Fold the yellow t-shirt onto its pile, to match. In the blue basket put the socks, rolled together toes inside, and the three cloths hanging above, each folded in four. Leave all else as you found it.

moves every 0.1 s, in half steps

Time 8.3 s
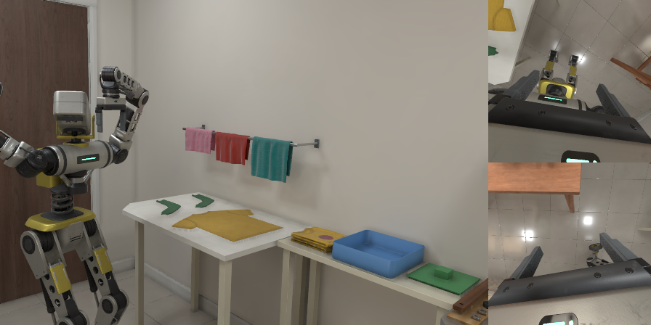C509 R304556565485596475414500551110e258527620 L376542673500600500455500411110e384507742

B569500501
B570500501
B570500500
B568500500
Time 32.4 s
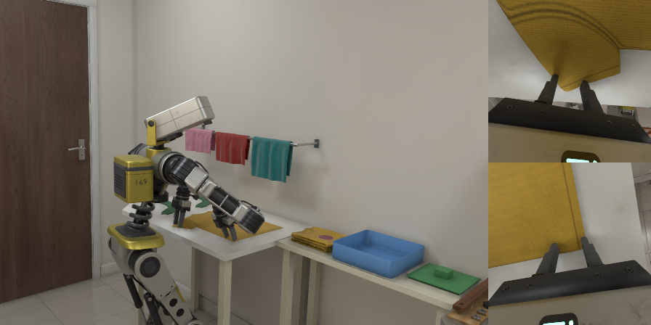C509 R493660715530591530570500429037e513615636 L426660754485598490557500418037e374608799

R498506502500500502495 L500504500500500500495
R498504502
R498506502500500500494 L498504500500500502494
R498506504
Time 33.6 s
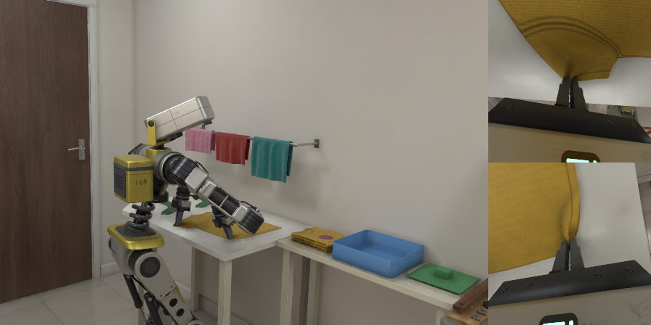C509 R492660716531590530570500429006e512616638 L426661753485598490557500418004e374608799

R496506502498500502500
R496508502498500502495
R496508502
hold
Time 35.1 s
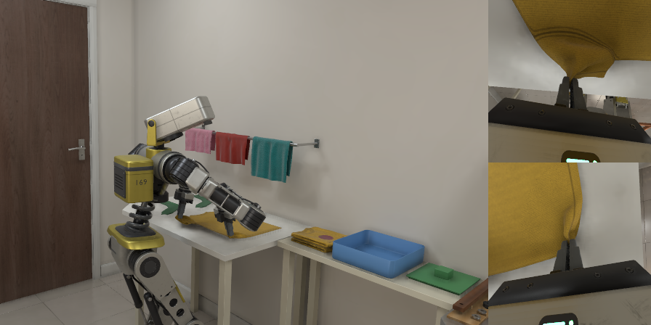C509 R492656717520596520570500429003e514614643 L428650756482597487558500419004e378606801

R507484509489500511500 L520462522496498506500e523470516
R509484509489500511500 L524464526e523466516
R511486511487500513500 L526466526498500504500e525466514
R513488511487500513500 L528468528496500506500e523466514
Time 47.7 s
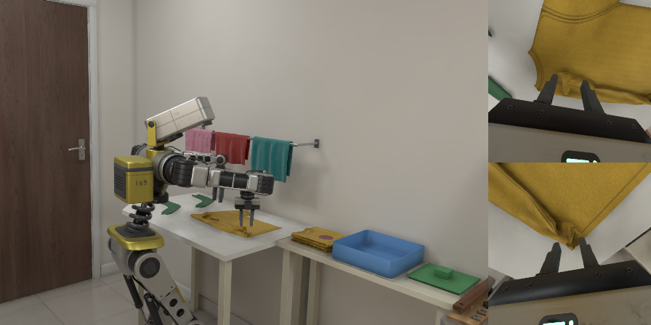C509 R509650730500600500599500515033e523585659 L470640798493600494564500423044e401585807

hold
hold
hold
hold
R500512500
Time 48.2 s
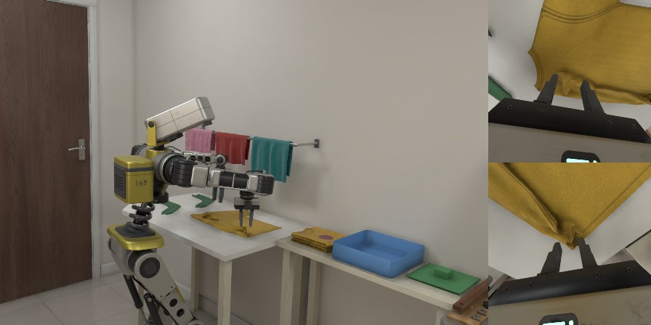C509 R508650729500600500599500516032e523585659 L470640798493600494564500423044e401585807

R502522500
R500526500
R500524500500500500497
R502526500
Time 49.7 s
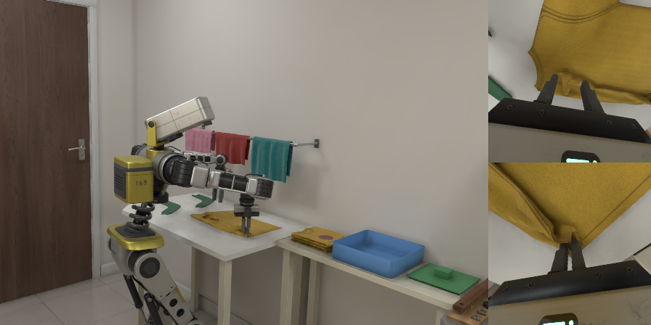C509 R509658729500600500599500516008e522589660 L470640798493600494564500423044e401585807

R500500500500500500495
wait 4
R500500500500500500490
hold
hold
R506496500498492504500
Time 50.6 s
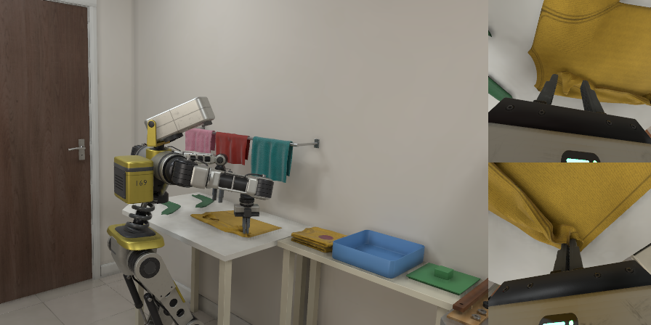C509 R509658729500600500599500517003e522589660 L470640798493600494564500423044e401585807

R510492503495482508500
R514490505493474512500
R518490505491468513500e496488522
R520492507491466515500
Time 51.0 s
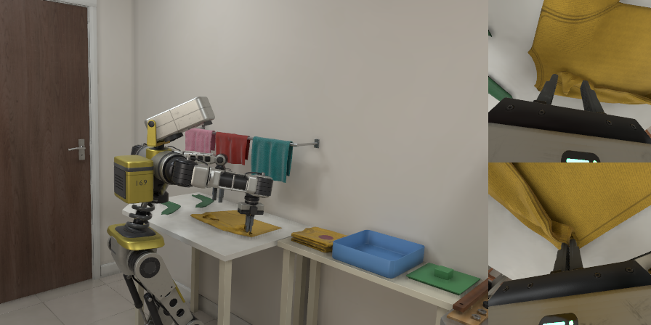C509 R512656730492599494593510536003e522588662 L470640798493600494564500423044e401585807

R520496507491466515500
R520500507491466515500
R519500509493466516500
R519504509495464516500
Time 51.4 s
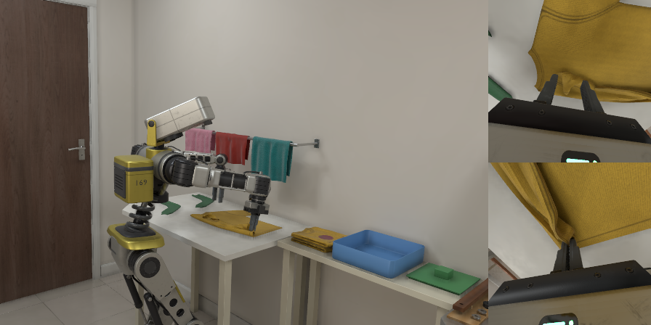C509 R516656732483597484579523557003e519588669 L470640798493600494564500423044e401584807

R517508509495466516500
R516510507495474514500
R510508505497482510500
R506504502500490504500
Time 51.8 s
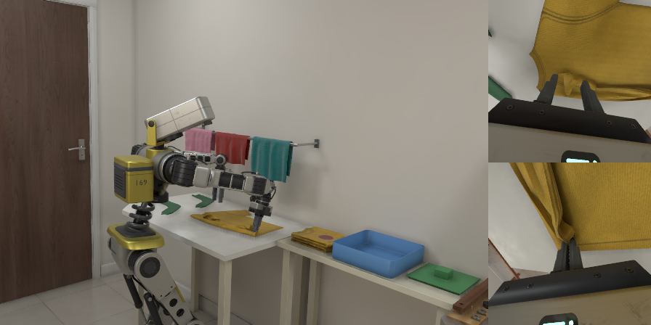C509 R519657734478595478566531569003e516590676 L470640798493600494564500423044e401584807

hold
hold
hold
R502500502500500500510
R504498504500500500513
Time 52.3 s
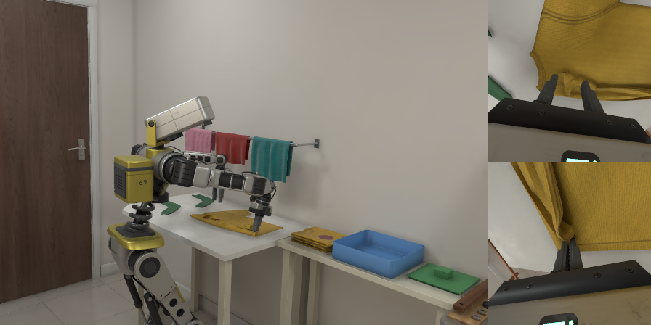C509 R519657734478595478565531569011e516590677 L470640798493600494564500423044e401584807

R508496507
R509492509500500498500
R511484511507506490500
R507476509513514481500
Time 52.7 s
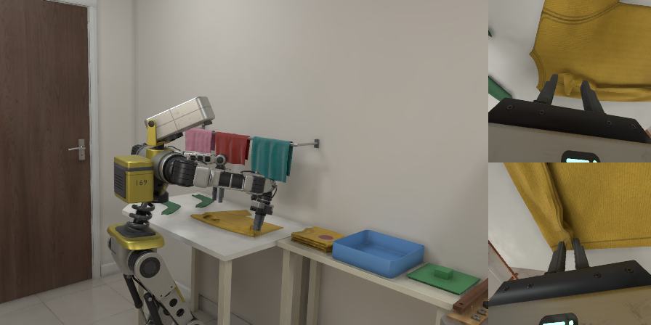C509 R521656736480596480567528569016e516589678 L470640798493600494564500423044e401584807

R502468504514522479500
R496466500513524481500e523470462
R496478500509516489500e514478475
hold
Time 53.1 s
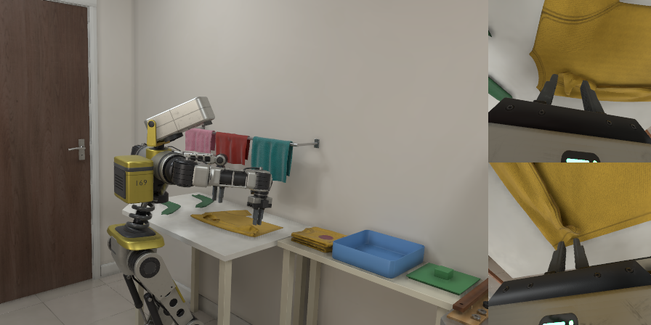C509 R521650736491599491579513560016e520584670 L470640798493600494564500423044e401585807

R500500500500502500500
R500500500
hold
L498500500
R496500502 L496500498500508498500
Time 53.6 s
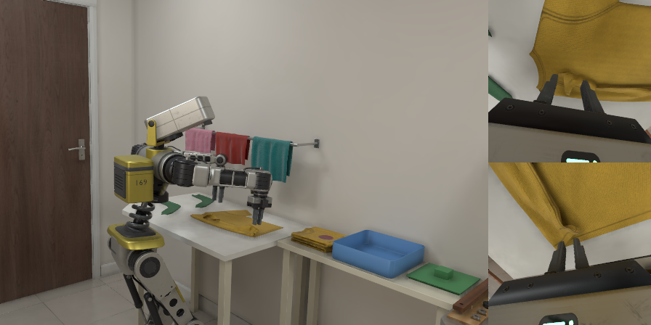C509 R521649736491599491580512559016e520584670 L469640798493600494564500423044e401584807

R490500501502498498500 L494502496500518498496
R486502501 L492502493500528498500
R486504499504498496500 L491502489500534498495
R486504501504498496500 L491504489500538498500
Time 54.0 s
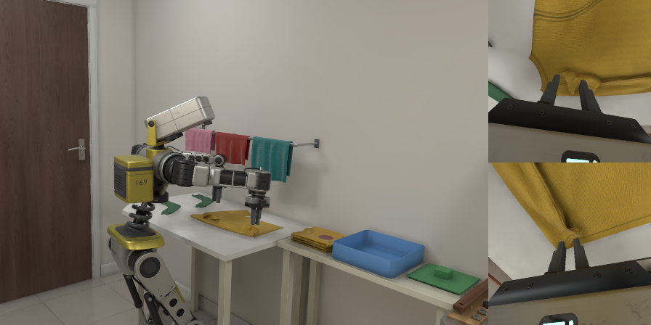C509 R518650736493600493579510560016e520584669 L468640796494600496548499412037e400585807

R486504501504498496500 L489506489500538498497
R486504501504498496500 L489508489500538496500e488492503
R486506501504496496500 L489508489500538496497e486494503
R488506501504496496500 L489508487500538498500
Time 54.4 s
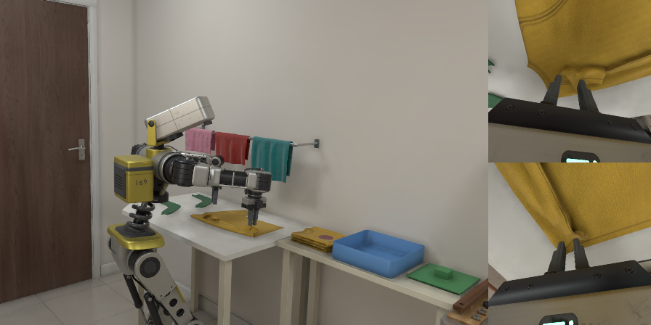C509 R515651736496600496578505562016e521584667 L466642794496600497521498402031e397584807

R490506501504498496500 L489510489500538498497
R492506501504498496500 L489512489502538496500
R494508502502498496500 L489514487500538496497
R494508500502498496500 L487514487500538498500
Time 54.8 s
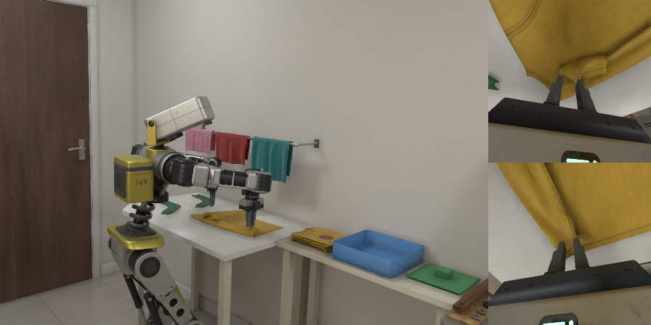C509 R513652737499600499577501564016e521585666 L463644791497600499493499400025e395585808

R494508502 L489516489500538498497
R494510500 L489516487500538498500
R494512502 L487518487500538498497
R496514500 L487520489500536496500
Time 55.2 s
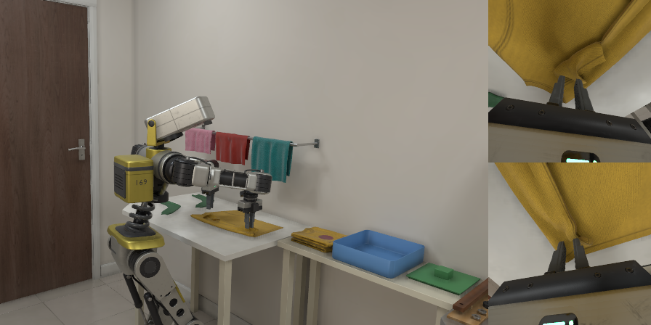C509 R512654737500600500577500564016e521586667 L461648789499600500465500406019e392586808

R496514500 L489522489500536496500
R498514500 L489528487500534498500
R498512502 L491536489500532500500
R498510502 L491536491500526500500
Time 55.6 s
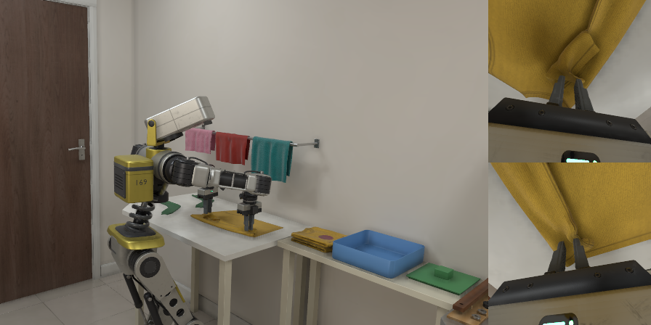C509 R512657737500600500577500564016e520587667 L458654786500600500442500418019e390588807

R498508500 L492530493500518500500
R500506500 L496518496500510500500
hold
hold
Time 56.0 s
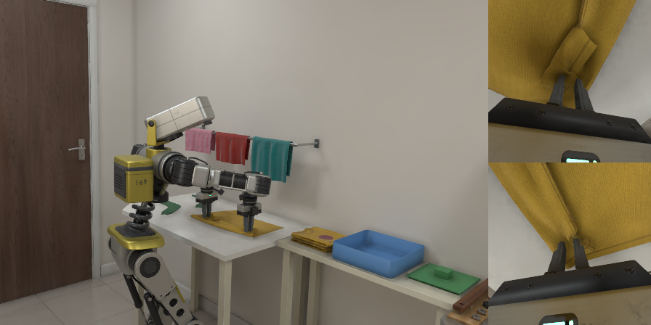C509 R511658737500600500577500564016e520588667 L457658785500600500435500424019e390590807

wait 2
R500502500
L500502500
R500504500
L500504500
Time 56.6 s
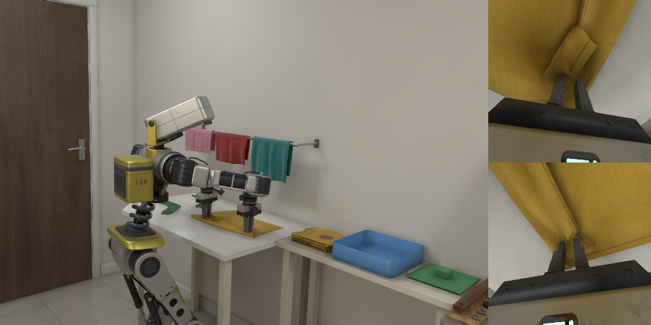C509 R511659737500600500577500564016e520588667 L457658785500600500435500424019e390590807

hold
R500502500
hold
L500502500
R500502500
R500504500 L500504500
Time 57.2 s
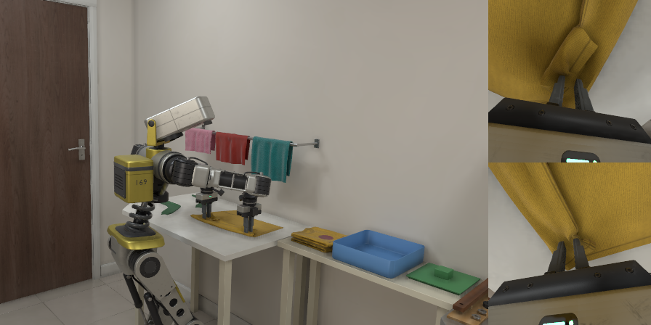C509 R511659737500600500577500564016e520589667 L457659785500600500435500424019e390590807

hold
hold
L500502500
R500502498
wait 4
R500502500 L500502500
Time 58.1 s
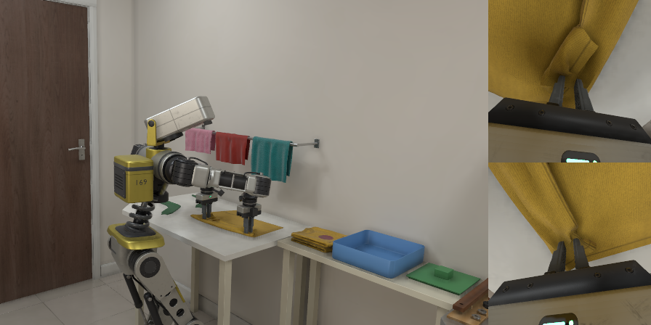C509 R511660737500600500577500564016e520589667 L457659785500600500435500424019e390590807

L500504500
R500504500
R498504496 L498502496
R495502490 L495502490
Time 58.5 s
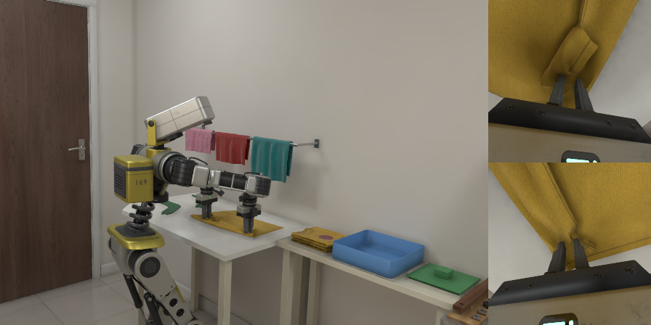C509 R511660736500600500577500564016e520589667 L457659785501600500436500424019e390590807

R490502479500502500500 L489504481
R486504469 L486504475500502500500
R483504465 L484504471
R481504464500502502500 L484504469500502502500
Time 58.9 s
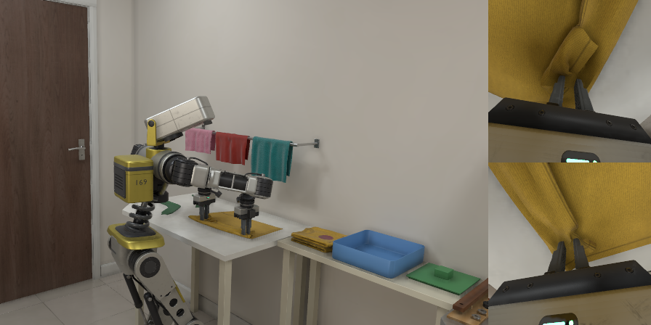C509 R508660730500600501577499563016e521589662 L455660779501600500435501424019e389591807

R481504464 L484504467500502502500
R483506463498502500500 L484504467
R481506462498502500500 L484506467500502500500
R481506462498502502500 L484506467
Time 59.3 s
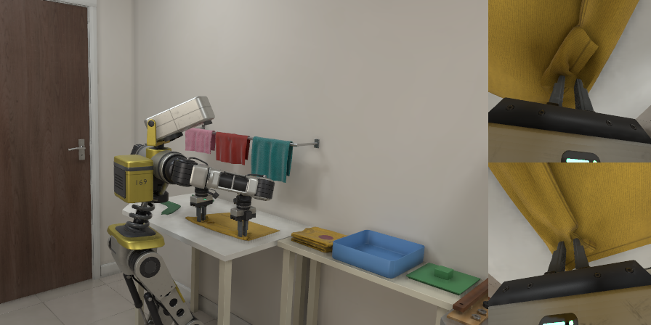C509 R504660723500600501578499562016e523589656 L452660773501600501434501425019e389592807

R481506462498502502500 L484504467500502502500
R481506462 L482504467498504502500
R481506462498502500500 L482506467
R481506460 L482506469
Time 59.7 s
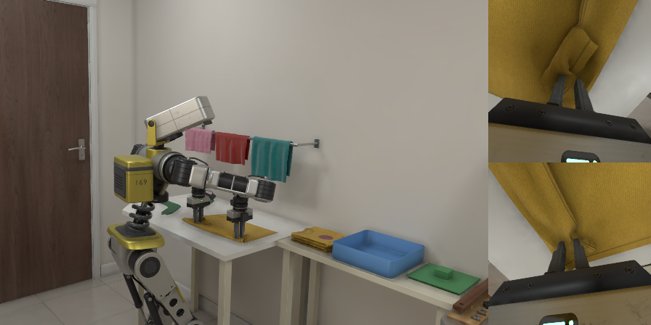C509 R501660716501600501579499561016e523589650 L449660766501600500433501426019e390593806

R481506460498502502500 L484504467500502502500
R481506462498502502500 L484504467
R483506463 L484506469500502500500
R483506465498502502500 L484506471
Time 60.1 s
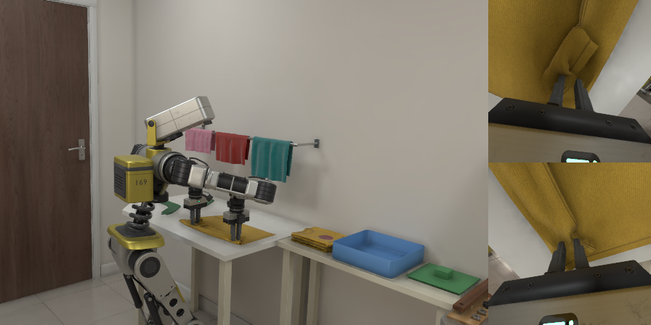C509 R497660709500600501580499560016e524589644 L446660760501600501432501427019e391595806

R484506471 L488504475
R488506477 L490504479500502502500
R491506483 L493506487
hold
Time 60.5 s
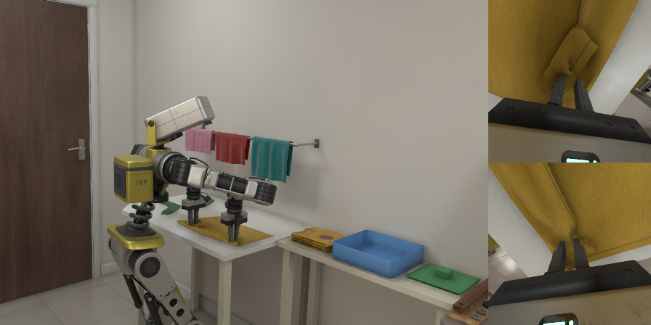C509 R495660705500600501580499560016e524590640 L444660757501600501431501428019e392596805

R498506494498502500500
L498504498
hold
hold
R500492498498494502500 L500482500498502502503
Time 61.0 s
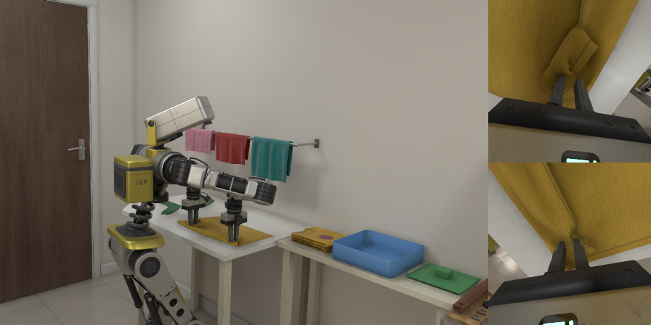C509 R495660705501600501581499559016e524590640 L444660756501600501431501428019e392596805

R502478498498486502503 L504462502498504502505
R506466502498482502500 L515456513498504500500
R509460509498480502503 L526462524498504500500
R521466518498486500500 L543472539
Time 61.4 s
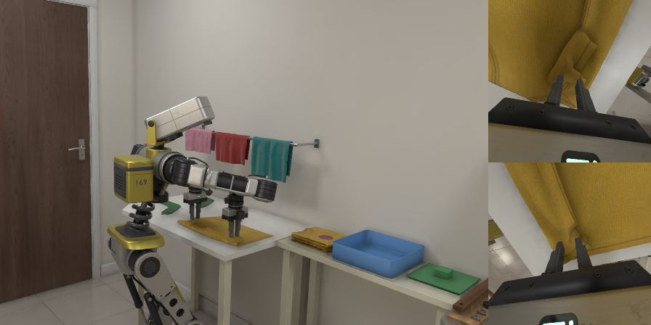C509 R496654705499600499573501568022e524586640 L447652759500600499429499430024e393592806

R536474523500494500504 L558480552500500500505
R552480530 L572484563
R564482535500500500503 L577488568500500500503
R569486541 L577492568
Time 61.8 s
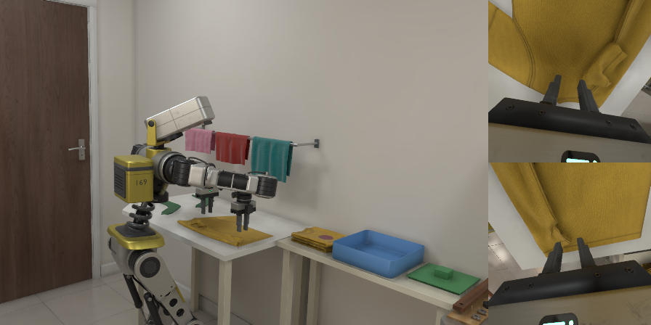C509 R507649712499600499571501570029e525583643 L461648772500600499429499430032e398590806

R571490541 L575496566
R567494541e500490530 L572500561e547490491
R559500538 L568506559
R555512538 L564514559
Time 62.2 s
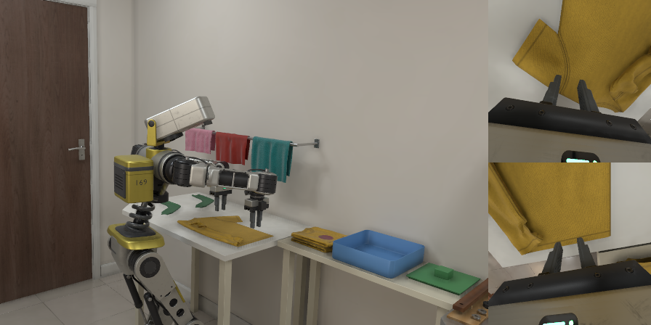C509 R521648720499600499571502570029e525582650 L476648785499600499429499430032e407588805

R553520536 L562520557
R548524534 L558524550
R542526529 L551526544
R534524525 L541524537
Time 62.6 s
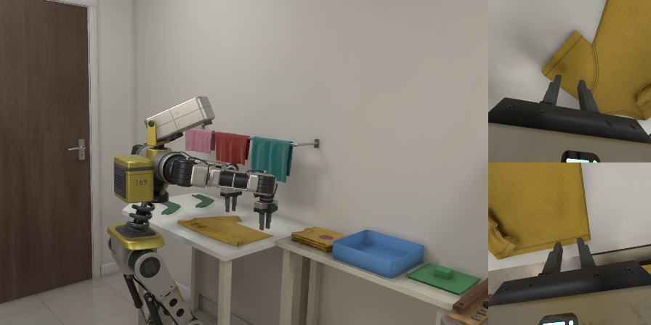C509 R531652728499600499571502570029e523585658 L489652796499600499429499430032e417590800

R525520518 L530518528
R513512511 L517510515
hold
hold
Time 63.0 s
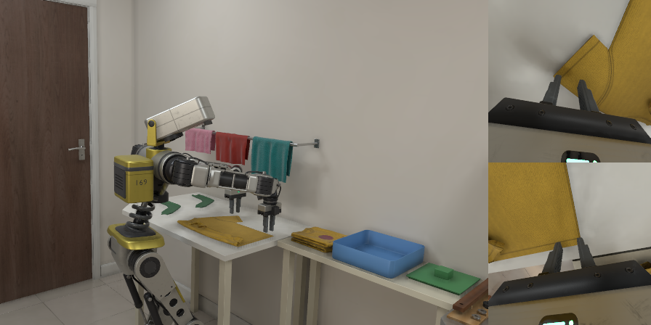C509 R534655730499600499571501570029e522587661 L493655800500600499429499430032e421591798

hold
R502510498 L502512502502500500500
R502520498502502498500 L504522504
R502524498 L506526504
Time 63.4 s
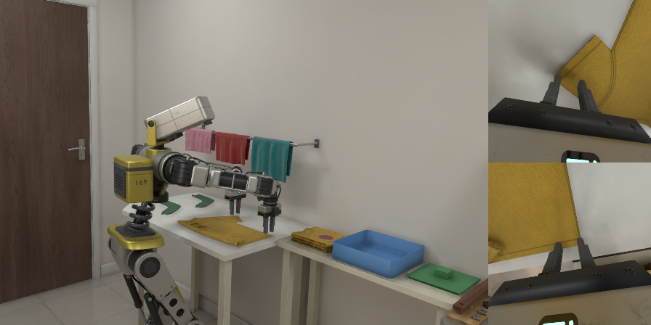C509 R535657730500600500571501570029e522588661 L493657801500600500429500430032e422592797

R502522498 L506524504
R500514498 L502516502502500500500
hold
R500500500
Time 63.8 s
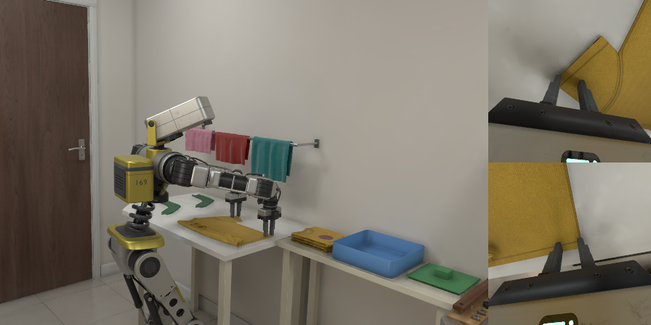C509 R535660730500600500572500570029e522589661 L494660801500600501429500430032e423594796

hold
hold
R500502500 L502502500
R500504500 L502504500
R500508500 L500506500
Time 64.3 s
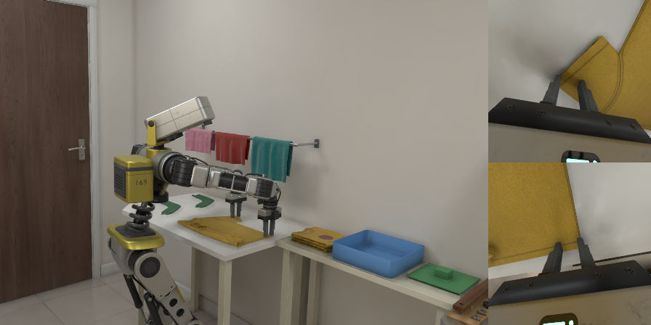C509 R535661730500600500572500570029e522589661 L494661801500600501429500430032e423594796

R500508500 L500506500
R500508500 L500508500
hold
hold
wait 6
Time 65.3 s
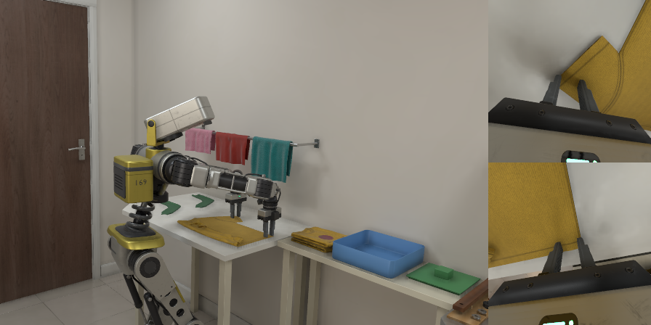C509 R535661730500600500572500570029e522589661 L494661801500600501429500430032e423594796

R500508500500500500497 L500508500500500500493
R498508498 L498508498
R496508498502500500490 L496508498498500500490
R496508496 L494508496
